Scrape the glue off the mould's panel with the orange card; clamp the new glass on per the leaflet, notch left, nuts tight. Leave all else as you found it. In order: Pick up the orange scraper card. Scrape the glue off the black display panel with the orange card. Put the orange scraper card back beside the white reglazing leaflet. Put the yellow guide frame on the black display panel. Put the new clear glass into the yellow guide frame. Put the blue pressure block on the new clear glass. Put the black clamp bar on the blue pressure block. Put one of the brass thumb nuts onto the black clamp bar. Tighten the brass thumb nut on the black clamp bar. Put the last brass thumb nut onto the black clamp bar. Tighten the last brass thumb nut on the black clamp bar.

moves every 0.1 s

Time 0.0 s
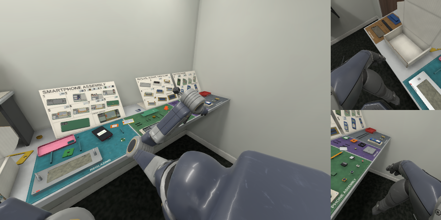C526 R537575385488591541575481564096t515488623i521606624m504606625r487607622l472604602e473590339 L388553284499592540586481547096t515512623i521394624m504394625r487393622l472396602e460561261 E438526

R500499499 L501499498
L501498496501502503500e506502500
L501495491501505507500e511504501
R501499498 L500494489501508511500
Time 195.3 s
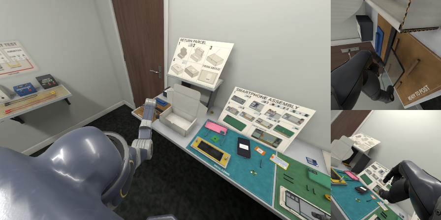C540 R618622260503557582502418557008t515530625i516563625m506544574r490540566l479539560e548637213 L464651435439570538437486424036t515488614i515418614m507455563r490458556l478458551e473620321 E540540

L503488498
L507476496
L513469493501499500500
L517468490
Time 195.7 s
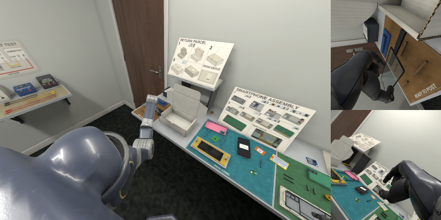C540 R618622260503557582502418557008t515530625i516563625m506544574r490540566l479539560e549637213 L468641433439570538437487423036t515488614i515418614m507455563r490458556l478458551e474619321 E540540

L522471486
L524475483500499499500
L527480480
L528483479501499499500
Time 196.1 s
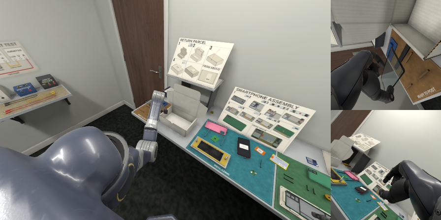C540 R618622260503557582502418557008t515530625i516563625m506544574r490540566l479539560e548637213 L480631425440570538438488423036t515488614i515418614m507455563r490458556l478458551e478620319 E540540

L529488477
L530491476
L530493475500500499500
L530495475
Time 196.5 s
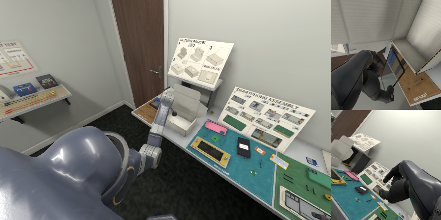C540 R618622260503557582502418557008t515530625i516563625m506544574r490540566l479539560e548637213 L493627415440570539438490423036t515488614i515418614m507455563r490458556l478458551e482623314 E540540

L530497475500500499500
L530498475
L529499475501499499500
L529500474
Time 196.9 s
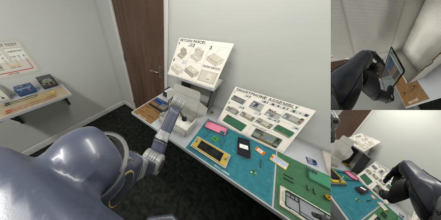C540 R618622260503557582502418557008t515530625i516563625m506544574r490540566l479539560e548637213 L506627404441571539438491422036t515488614i515418614m507455563r490458556l478458551e485625309 E540540

L530500474500500499500
L530501474
L529502475500500499500
L529503475
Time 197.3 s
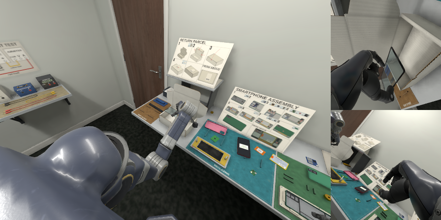C540 R618622260503557582502418557008t515530625i516563625m506544574r490540566l479539560e548637213 L519628394442571539438492422036t515488614i515418614m507455563r490458556l478458551e488627305 E540540

L528503474500500499500
L528503473
L528503474501500499500
L529504474
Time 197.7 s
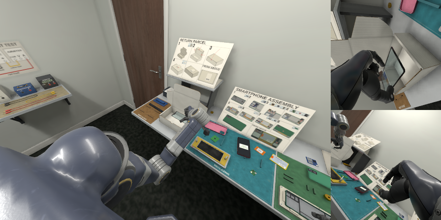C540 R618622260503557582502418557008t515530625i516563625m506544574r490540566l479539560e548637213 L532629382443572540438494422036t515488614i515418614m507455563r490458556l478458551e491627301 E540540

L529505474500500499500
L528505474
L527505474500500499500
L527505474
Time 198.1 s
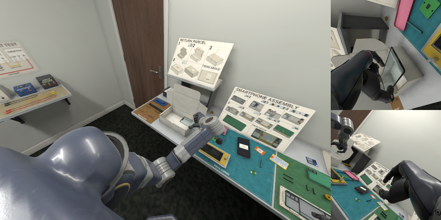C540 R618622260503557582502418557008t515530625i516563625m506544574r490540566l479539560e548637213 L545632371444572540438495422036t515488614i515418614m507455563r490458556l478458551e495627299 E540540

L527507474500501499500
L527507474500501498500
L527508473
L527508473501500499500
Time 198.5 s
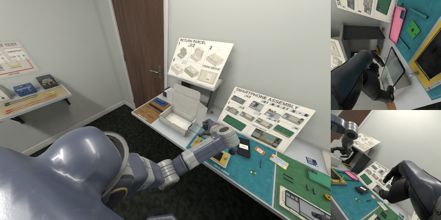C540 R618622260503557582502418557008t515530625i516563625m506544574r490540566l479539560e548637214 L557636359445573541437496423036t515488614i515418614m507455563r490458556l478458551e500626296 E540540

L525510473501500498500
L524512473500501498500
L523514474500501498500
L520516475501501498500
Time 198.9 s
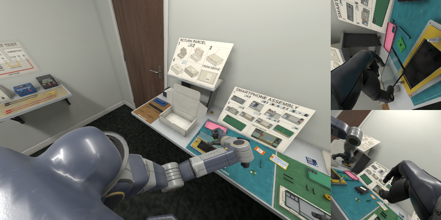C540 R618622260503557582502418557008t515530625i516563625m506544574r490540566l479539560e548637214 L568641348448574542436499423036t515488614i515418614m507455563r490458556l478458551e504624293 E540540

L513517480501501498500
L506515486500501498500
L501508494
L499502498
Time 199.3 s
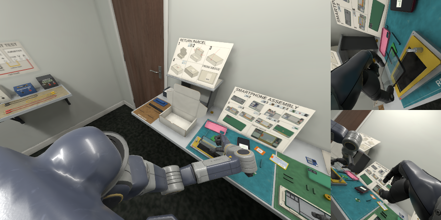C540 R618622260503557582502418557008t515530625i516563625m506544574r490540566l479539560e548637214 L571647343449575543435500424036t515488614i515418614m507455563r490458556l478458551e505625290 E540540

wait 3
L498499500
L497499501
hold
hold
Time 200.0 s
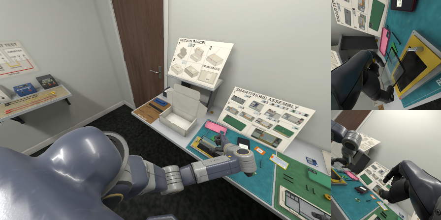C540 R618622260503557582502418557008t515530625i516563625m506544574r490540566l479539560e548637214 L571647343450575543435500424036t515488614i515418614m507455563r490458556l478458551e504625290 E540540

hold
L498507502503500502500
L497515503505500504500
L497517502503500503500
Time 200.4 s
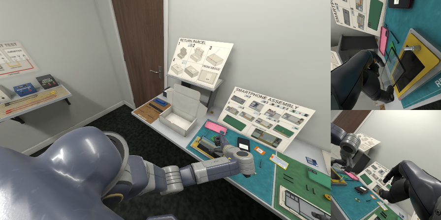C540 R618622260503557582502418557008t515530625i516563625m506544574r490540566l479539560e548637214 L570650344447572546435501424036t515488614i515418614m507455563r490458556l478458551e504625290 E540540

L498516500
L499515500
L499514499
L499508499
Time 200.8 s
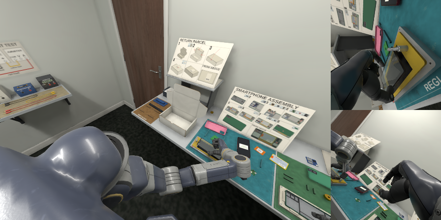C540 R618622260503557582502418557008t515530625i516563625m506544574r490540566l479539560e548637214 L570657344446571546435501424036t515488614i515418614m507455563r490458556l478458551e503626290 E540540

hold
L499499500
hold
L498500500
L498501500
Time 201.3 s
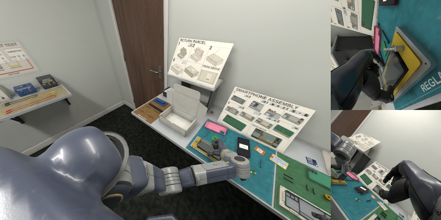C540 R618622260503557582502418557008t515530625i516563625m506544574r490540566l479539560e548637214 L570658344447571546435501424036t515488614i515418614m507455563r490458556l478458551e503626290 E540540

L499501500
L499501500
L499501500
L499502500
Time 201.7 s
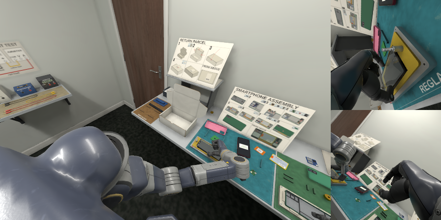C540 R618622260503557582502418557008t515530625i516563625m506544574r490540566l479539560e548637214 L570659344447571546435501424036t515488614i515418614m507455563r490458556l478458551e503626290 E540540

hold
L498501499
hold
hold
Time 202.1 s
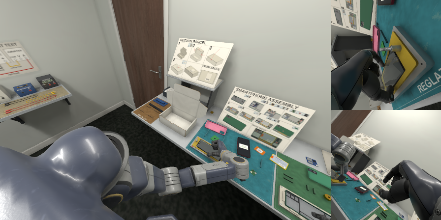C540 R618622260503557582502418557008t515530625i516563625m506544574r490540566l479539560e548637214 L570659344447571546435501424036t515488614i515418614m507455563r490458556l478458551e503626289 E540540

L499500500
L499501500
L500501499
hold
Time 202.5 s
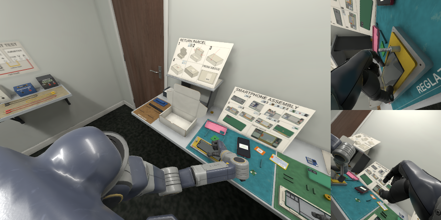C540 R618622260503557582502418557008t515530625i516563625m506544574r490540566l479539560e548637214 L570660344447571546435501424036t514488614i515418614m507455563r490458556l478458551e503626289 E540540

L500500498
L501500498
hold
L500499499
hold
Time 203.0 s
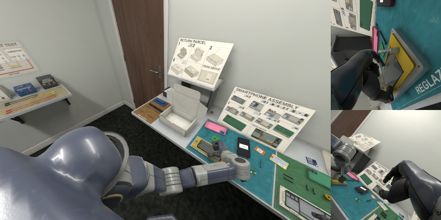C540 R618622260503557582502418557008t515530625i516563625m506544574r490540566l479539560e548637214 L571660344446571546435501424036t514488614i515418614m507455563r490458556l478458551e504626289 E540540

hold
Lt501494499i500506499
L499497499t500499500i500501500
L499495499t500501502i500499502
L499492500t500502503i501497504
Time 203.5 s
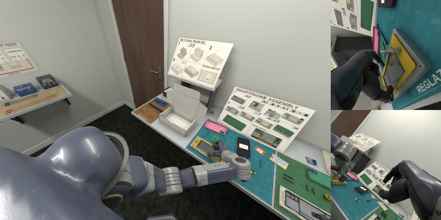C540 R618622260503557582502418557008t515530625i516563625m506544574r490540566l479539560e548637214 L571658343447571546435501424037t514489615i515417616m507455563r490458556l478458551e503626289 E540540

L499487500i500497504m500501503r500501502l500501502
L498481500t501502502m500500506r500501504l500501503
L498472500t501502502m500500506r500503505l501502506
L498466500t501502501m500500506r500501506l501501504
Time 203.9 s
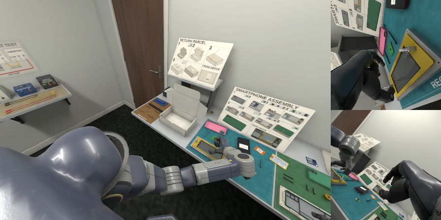C540 R618622260503557582502418557008t515530625i516563625m506544574r490540566l479539560e548637214 L571649343447571546435501424041t515491618i515415619m507456569r490460561l478460556e504625290 E540540

L499477500m500501505l500500503
L499492500r500499503l500500502
Lm500500502r500500502
Lr500500502
L498498500501500499500l501500501
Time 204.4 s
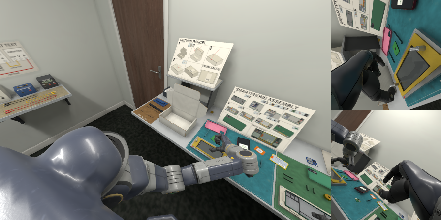C540 R618622260503557582502418557008t515530625i516563625m506544574r490540566l479539560e548637214 L571645343447571546435501424041t515492618i515415619m507457574r490460565l478460558e505624290 E540540

L493490500503503497500
L486481500504507494500l500501501
L479475500505510491500l500501501
L475473501506512490500
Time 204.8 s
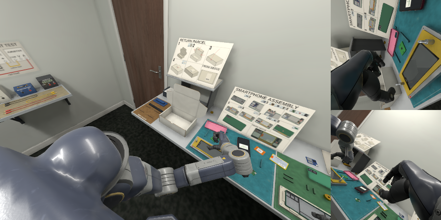C540 R618622260503557582502418557008t515530625i516563625m506544574r490540566l479539560e548637214 L566638344458572554429511430041t515492618i515415619m507456574r490460566l478461560e496629289 E540540

L474473502506512489500
L474474502505512489500
L474477502504512489500
L474479502503512488500
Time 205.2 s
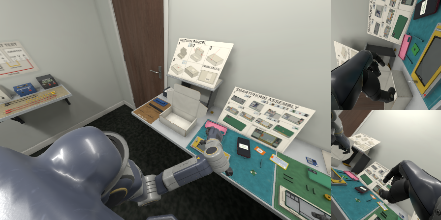C540 R618622260503557582502418557008t515530625i516563625m506544574r490540566l479539560e548637214 L557627345481573566420528446041t515492618i515415619m507456574r490460566l479461560e480636283 E540540

L473481502502512488500
L473483502502512488500i500499500
L473485503501512488500
L473487503500512488500
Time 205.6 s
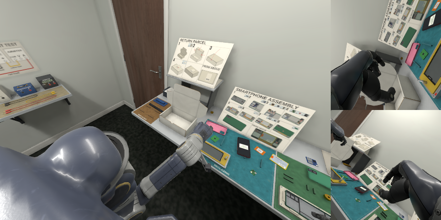C540 R618622260503557582502418557008t515530625i516563625m506544574r490540566l479539560e549637214 L546619346507573568418544462042t515492618i515414619m507456574r490460566l479461560e465637272 E540540

L474489503499512488500
L474492503498512488500
L475494503498511488500
L476495503497511488500
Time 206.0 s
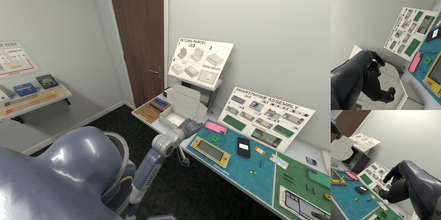C540 R618622260503557582502418557008t515530625i516563625m506544574r490540566l479539560e549637214 L536615348532571563422558475042t515492618i515414619m507456574r490460566l479461560e458636261 E540540

L476497503496512489500
L476499503495512489500
L476501503495513488500
L475502503494513488500
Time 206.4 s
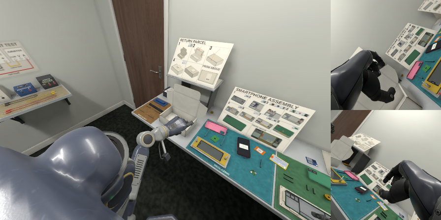C540 R618622260503557582502418557008t515530625i516563625m506544574r490540566l479539560e549637214 L526615349554567551429569484042t515492618i515414619m507456574r490460566l479461560e461635258 E540540

L475504504493513489500
L476507504492513490500
L477510504491513490500
L478512503491513491500
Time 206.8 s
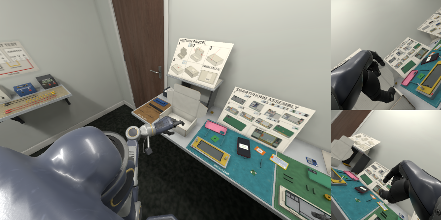C540 R618622260503557582502418557008t515530625i516563625m506544574r490540566l479539560e549637214 L516618351572562532439578488042t515492618i515414619m507456574r490460566l479461560e467637265 E540540

L482511503492511493500
L486509502494508495500
L492506501496505497500
hold
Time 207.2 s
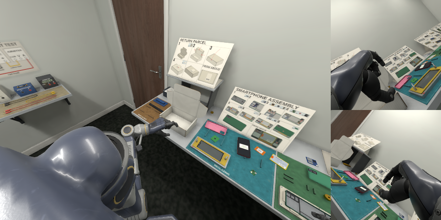C540 R618622260503557582502418557008t515530625i516563625m506544574r490540566l479539560e549637214 L510622351580557517444582488042t515492618i515414619m507456574r490460566l479461560e470637273 E540540

hold
hold
hold
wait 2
L500500498
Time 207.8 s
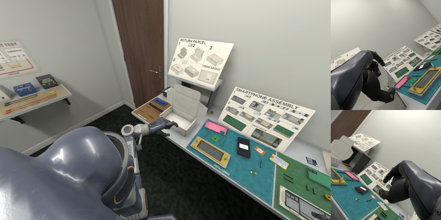C540 R618622260503557582502418557008t515530625i516563625m506544574r490540566l479539560e549637214 L511622351580557517444582488042t515492618i515414619m507456574r490460566l479461560e470637273 E540540

hold
hold
hold
B500501500
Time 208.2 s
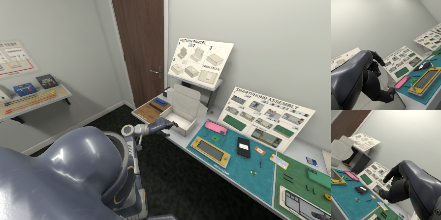C540 R618622260503557582502418557008t515530625i516563625m506544574r490540566l479539560e549637214 L511622351580557517444582488042t515492618i515414619m507456574r490460566l479461560e470637273 E540540

B501505501
B503511503
L498500501 B505519505
B507526507
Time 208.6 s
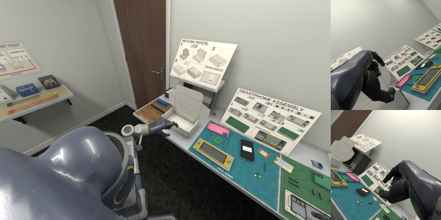C540 R618622261503557582503418557009t515530625i516563625m506544574r490540566l479539560e549637214 L510622351580558517444582488042t515492618i515414619m507456574r490460566l479461560e470637273 E540540

B508533509
B509539511
B511544512
B513550513
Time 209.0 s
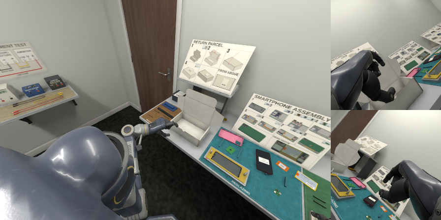C540 R618622260503557582502418557008t515530625i516563625m506544574r490540566l479539560e550637212 L511622351580557517444582488042t515492618i515414619m507456574r490460566l479461560e472637271 E540540

B513555515
B514559516
B515562517
B516565518
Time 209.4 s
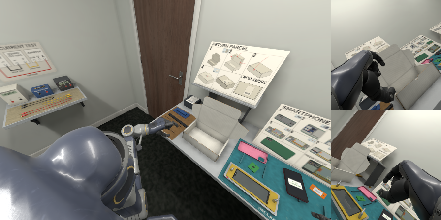C540 R618622260503557582502418557008t515530625i516563625m506544574r490540566l479539560e550637210 L511622351580557517444582488042t515492618i515414619m507456574r490460566l479461560e472637270 E540540

B516567518
B517569518
B517569518
B516569519
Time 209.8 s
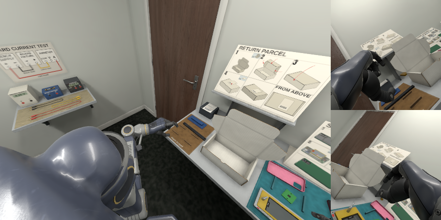C540 R618622260503557582502418557008t515530625i516563625m506544574r490540566l479539560e551637210 L511622351580557517444582488042t515492618i515414619m507456574r490460566l479461560e473637269 E540540

B516568519
B516566518
B516563517
B515560516
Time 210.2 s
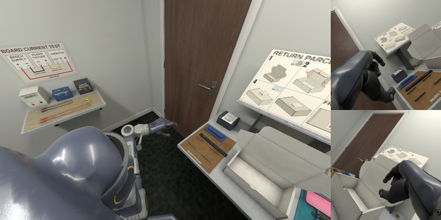C540 R618622260503557582502418557008t515530625i516563625m506544574r490540566l479539560e551637210 L511622351580557517444582488042t515492618i515414619m507456574r490460566l479461560e473637270 E540540

B514556515
B512552514
B511547513
B510541511
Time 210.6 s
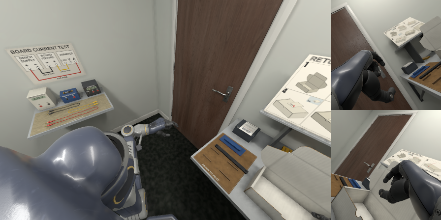C540 R618621260503557582502418557008t515530625i516563625m506544574r490540566l479539560e550637211 L511622351580557517444582488042t515492618i515414619m507456574r490460566l479461560e472637270 E540540

B509535509
B507528507
B505521506
B504514504
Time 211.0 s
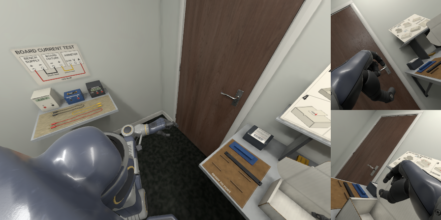C540 R618622260503558582502418557008t515530625i516563625m506544574r490540566l479539560e550637212 L511622350580557516444582488042t515492618i515414619m507456574r490460566l479461560e471637271 E540540

B502507502
hold
hold
hold
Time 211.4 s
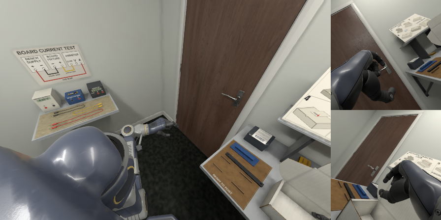C540 R618622260503557582502418557008t515530625i516563625m506544574r490540566l479539560e548637214 L511622351580557517444582488042t515492618i515414619m507456574r490460566l479461560e470637273 E540540

hold
hold
E497500
E482500
